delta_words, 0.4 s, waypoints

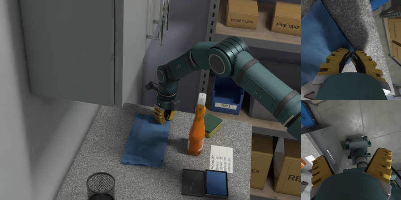R 714 810 1202, 0 100 0, 95 0 -31, 87. L 104 1045 1333, -1 100 -1, 76 2 65, 8. Camera 1058, 3 59 81, 100 -5 0

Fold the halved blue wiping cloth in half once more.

R right 0 L right 60 down 1 away 85 tipaway 1 tipright 1 open 21
